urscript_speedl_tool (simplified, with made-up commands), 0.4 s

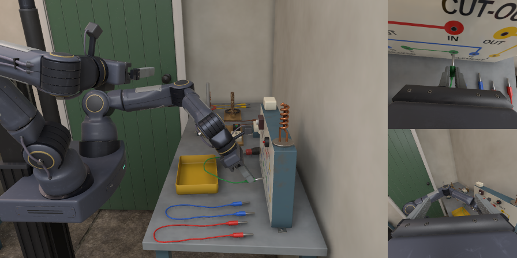R -169 139 817, 41 13 90, 90 12 -42, 110. L 159 546 952, 55 83 -6, -11 0 -99, 12. Base. Camera 625, -2 36 93, 100 5 0

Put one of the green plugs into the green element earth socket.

right: speedl(in_tool([0.000, 0.000, 0.000, 0.00, 0.00, 0.00]), a=5)
right: rq_move(0)
left: speedl(in_tool([0.012, 0.001, 0.010, 0.01, -0.16, 0.00]), a=5)
left: rq_move(254)
set_base([0.000, 0.000, 0.000])
